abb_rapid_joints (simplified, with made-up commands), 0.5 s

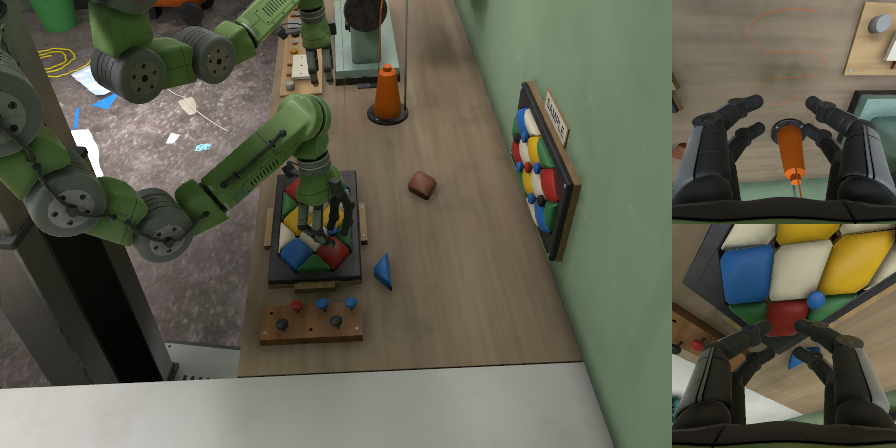R joints -45 12 16 84 115 142 106, 430 92 861, 13 -10 -99, 50 86 -2, 24, tips 18 -21 146, 18 19 146, -18 19 146, -18 -19 146. L joints 58 -12 76 44 134 128 -3, 328 586 929, 6 8 -100, -17 98 7, 46, tips 18 31 146, 18 -31 147, -18 -31 146, -18 31 146. Torso joints 740. Base. Camera 643 -774 1704, -17 72 -68, 98 17 -6
T_ROB_R: MoveAbsJ [-44.8,12.3,15.7,83.8,114.5,142.0,106.0], v10, fine, tool0;
T_ROB_R: g_MoveTo 24.0;
T_ROB_R: Set_thumb [18.2,-20.6,146.4];
T_ROB_R: Set_index [18.4,19.3,146.5];
T_ROB_R: Set_middle [-18.4,19.0,146.5];
T_ROB_R: Set_ring [-18.4,-19.1,146.4];
T_ROB_L: MoveAbsJ [57.6,-12.2,76.1,44.3,134.4,128.1,-3.5], v10, fine, tool0;
T_ROB_L: g_MoveTo 46.4;
T_ROB_L: Set_thumb [18.4,31.2,146.3];
T_ROB_L: Set_index [18.4,-31.2,146.7];
T_ROB_L: Set_middle [-18.4,-31.1,146.5];
T_ROB_L: Set_ring [-18.4,31.1,146.5];
Set_torso [740.1];
Set_base [0.0,0.0,0.0];

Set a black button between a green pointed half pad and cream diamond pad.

T_ROB_R: MoveAbsJ [-33.0,-10.2,23.6,103.0,104.2,150.0,99.4], v400, fine, tool0;
T_ROB_R: g_MoveTo 31.0;
T_ROB_R: Set_thumb [18.2,-23.6,146.4];
T_ROB_R: Set_index [18.4,23.4,146.8];
T_ROB_R: Set_middle [-18.4,23.3,146.5];
T_ROB_R: Set_ring [-18.4,-23.7,146.4];
T_ROB_L: MoveAbsJ [57.6,-12.0,75.8,44.2,134.5,128.0,-3.4], v10, fine, tool0;
T_ROB_L: g_MoveTo 46.3;
T_ROB_L: Set_thumb [18.4,30.8,146.3];
T_ROB_L: Set_index [18.4,-31.0,146.7];
T_ROB_L: Set_middle [-18.4,-30.4,146.1];
T_ROB_L: Set_ring [-18.4,30.6,146.2];
Set_base [-0.1,0.0,0.0];
